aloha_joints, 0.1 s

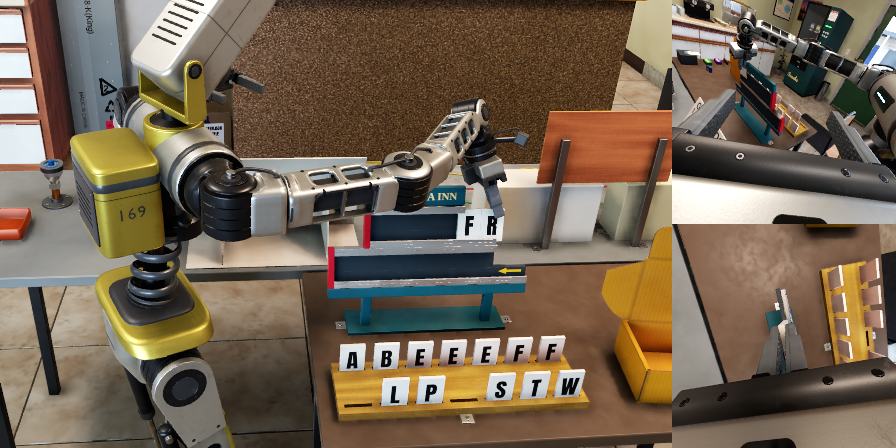R joints 89 12 -81 46 -121 94 53, 644 -188 1059, 24 -31 -92, -39 -90 21, 6. L joints -2 32 53 137 -53 88 -22, 270 241 1222, 38 -92 -7, -92 -39 8, 110. Torso joints 477. Base. Camera -347 -1195 1804, 45 74 -50, 87 -50 4
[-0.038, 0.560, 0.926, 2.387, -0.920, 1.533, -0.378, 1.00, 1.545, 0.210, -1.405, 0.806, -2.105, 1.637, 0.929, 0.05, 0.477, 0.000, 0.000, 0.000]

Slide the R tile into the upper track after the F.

[-0.038, 0.560, 0.926, 2.387, -0.920, 1.533, -0.378, 1.00, 1.535, 0.257, -1.401, 0.934, -2.098, 1.680, 0.999, 0.00, 0.477, 0.000, 0.000, 0.000]
